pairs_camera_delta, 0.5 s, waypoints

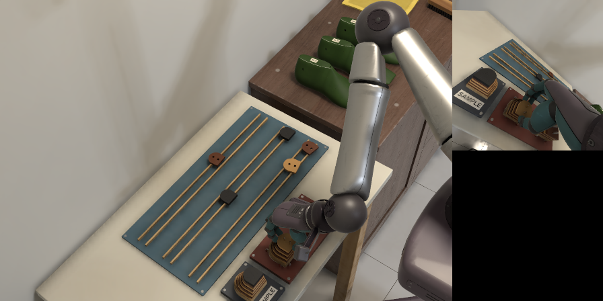R 131 195 1297, 5 60 79, -79 -46 40, 32, tips 16 23 124, 24 70 125, 6 70 125, -10 43 56, -22 42 51. Base. Camera 1211, -6 -62 -78

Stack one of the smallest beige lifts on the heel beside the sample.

position x=+0 y=-1 z=-2 rotation rx=-0.1 ry=+0.0 rz=+0.0 grip=+5 thumb thumb_x=+0 thumb_y=-3 thumb_z=+0 index index_x=+0 index_y=+3 index_z=+0 middle middle_x=+0 middle_y=+3 middle_z=+0 ring ring_x=+0 ring_y=+0 ring_z=+0 little little_x=+1 little_y=-1 little_z=+0
